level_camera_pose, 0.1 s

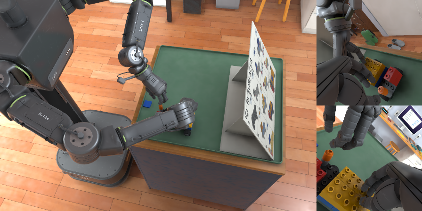R 16 867 484, 0 100 1, 26 -1 96, 8, tips 12 29 104, 20 50 106, 5 49 105, -8 33 55, -18 33 50. L -85 839 540, 3 100 1, -79 2 62, 21, tips 12 -22 104, 20 -56 105, 5 -57 105, -9 -34 53, -18 -33 49. Base. Camera 958, -8 85 52, 100 10 0
R504717371500600501526499596008t500500500i500500500m500500500r500500500l500500500 L479710385503600501421502562021t500500500i500500500m500500500r500500500l500500500 B500500500

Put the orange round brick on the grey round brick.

Ri499500500m501501501r500500501 L478709385503600501421501562021i500501500r500500502
